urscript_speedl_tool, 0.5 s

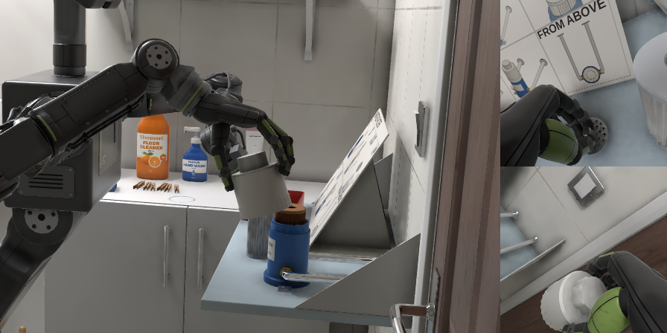R 19 249 1151, 31 94 -15, 94 -28 21, 70, tips 16 6 125, 21 92 125, 5 91 126, -13 85 122, -27 86 109. L 58 471 1635, 3 99 -14, -98 0 -22, 5, tips 16 -37 124, 22 -58 126, 4 -56 124, -12 -53 122, -27 -55 109. Base. Camera 498, 1 20 98, 100 -5 0

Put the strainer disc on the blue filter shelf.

speedl(in_tool([0.000, 0.000, 0.000, 0.00, 0.00, 0.00]), a=5) # right
rq_move(108) # right
set_thumb([0.000, 0.000, 0.000]) # right
set_index([0.000, 0.000, 0.000]) # right
set_middle([0.000, 0.000, 0.000]) # right
set_ring([0.000, 0.000, 0.000]) # right
set_little([0.000, 0.000, 0.000]) # right
speedl(in_tool([0.001, -0.001, 0.000, 0.00, 0.00, 0.00]), a=5) # left
rq_move(227) # left
set_thumb([-0.006, 0.028, 0.006]) # left
set_index([0.002, -0.028, 0.008]) # left
set_middle([0.000, -0.006, 0.001]) # left
set_ring([0.000, -0.004, 0.000]) # left
set_little([0.000, -0.006, 0.000]) # left
set_base([0.000, 0.000, 0.000])
